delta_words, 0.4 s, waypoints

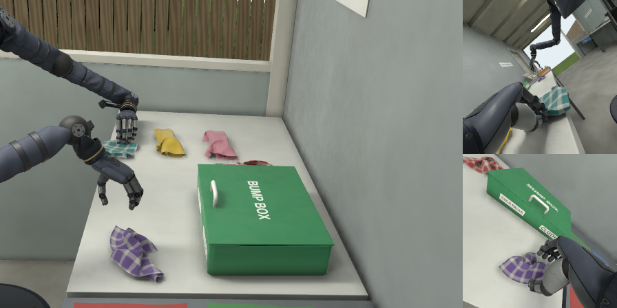R -234 704 1291, 0 100 0, 100 0 8, 53, tips 15 13 124, 21 81 125, 4 81 125, -13 81 121, -27 83 109. L -344 807 1941, 5 79 -61, -7 61 79, 0, tips 15 -35 125, 23 -48 125, 4 -52 126, -13 -49 122, -28 -51 109. Base. Camera 832, 3 39 92, 100 -8 0

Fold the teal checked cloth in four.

R right 0 open 1t500500500i500500500r500500500l500500500 L up 4 away 4 open 26t501508499i497480500m501485500r500483500l500484500 B500500500
